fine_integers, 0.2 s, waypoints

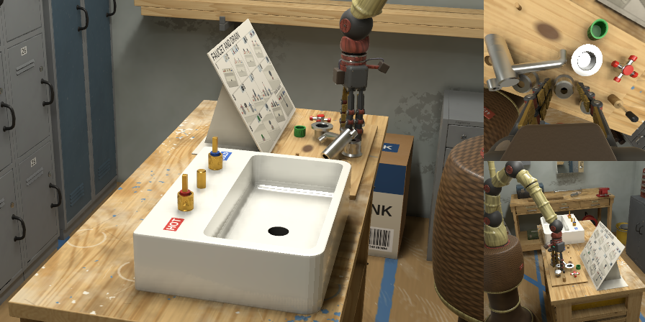R 523 -99 907, 0 0 -100, 77 -64 0, 58. Base. Camera -469 1630 1606, 57 -73 -37, -79 -62 2
52342,-9927,90697,-28419,-13321,-52,5784,0,0,0

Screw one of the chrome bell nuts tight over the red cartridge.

52413,-9935,90742,-28416,-13321,-69,3563,-41,86,0
